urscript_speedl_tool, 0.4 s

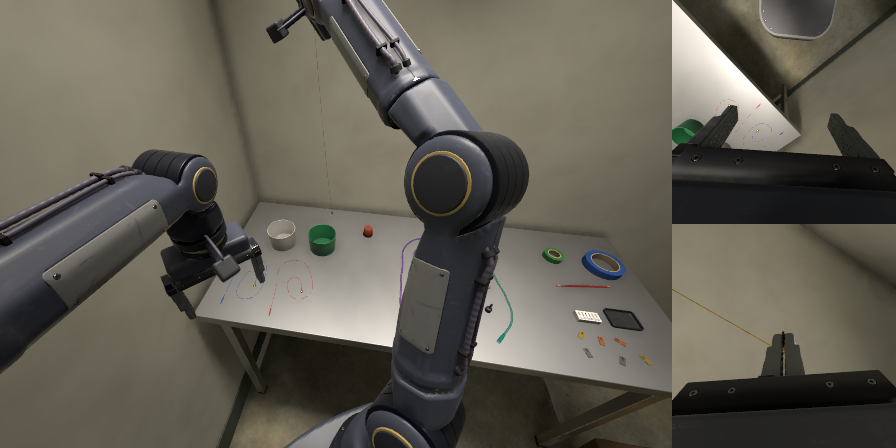R -59 59 698, -25 17 95, -59 -81 -1, 3. L -186 409 276, 0 100 0, -81 0 -58, 110. Camera 769, 0 67 74, 100 0 0

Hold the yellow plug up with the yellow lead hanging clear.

speedl(in_tool([0.000, 0.000, 0.000, 0.00, 0.00, 0.00]), a=5) # right
rq_move(254) # right
speedl(in_tool([0.000, 0.000, 0.000, 0.00, 0.00, 0.00]), a=5) # left
rq_move(0) # left
